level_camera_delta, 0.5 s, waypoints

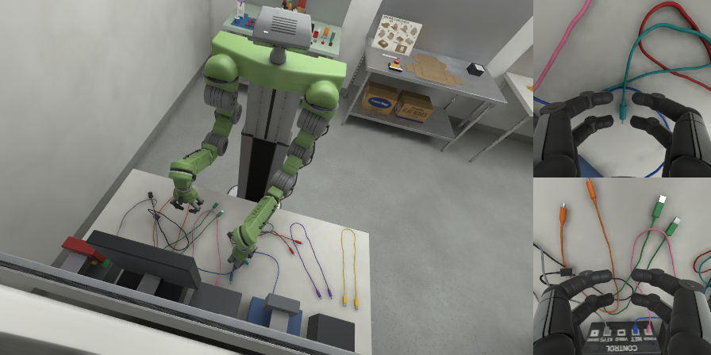R -212 994 513, -1 100 -5, 97 0 -23, 22, tips 18 -19 131, 18 19 131, -18 19 130, -18 -19 131. L 43 1098 334, 1 100 -1, 67 0 74, 23, tips 18 19 131, 18 -19 131, -18 -19 131, -18 19 131. Base. Camera 1124, 11 81 58, 99 -14 0

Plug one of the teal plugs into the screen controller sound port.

R499500500500500500501i500500500m500500500r500501500 L504506499519499521500t500500500i500500500m500501500r500500500 B500499500
